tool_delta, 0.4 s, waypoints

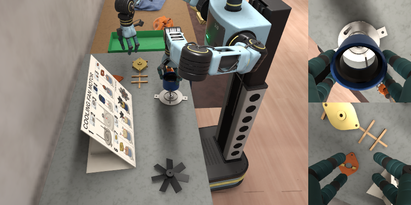R -144 680 1076, 0 100 0, 58 0 -81, 39, tips 19 -28 131, 19 28 131, -19 28 131, -19 -28 131. L 58 734 904, 0 100 0, -84 -1 54, 64, tips 19 39 131, 19 -42 131, -19 -40 131, -19 39 131. Base. Camera 866, -2 70 71, 100 3 0

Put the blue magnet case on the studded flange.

R500500500500500500501t500500500i500500500m500501500r500500500 L501499561500500500485t499472494i500544487m500542487r500459487 B500500500
